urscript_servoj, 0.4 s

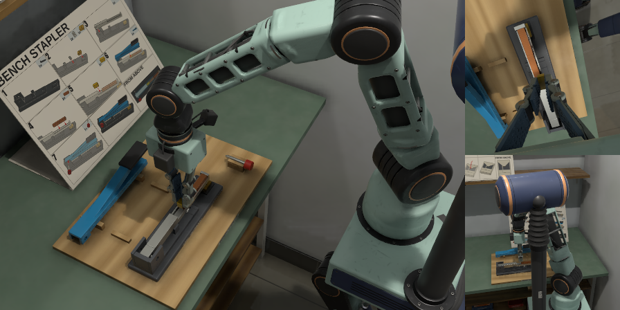R joints -49 19 -29 114 11 51 105, 418 169 958, -1 -1 -100, -100 3 0, 12. Torso joints 329. Camera -35 766 1909, 33 -58 -74, -87 -49 0
servoj([-0.8515, 0.3264, -0.5128, 1.9831, 0.1973, 0.8885, 1.8333])
rq_move(234)
set_torso([0.329])

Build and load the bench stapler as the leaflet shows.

servoj([-0.8387, 0.3608, -0.4888, 1.9548, 0.2170, 0.8750, 1.7848])
rq_move(255)
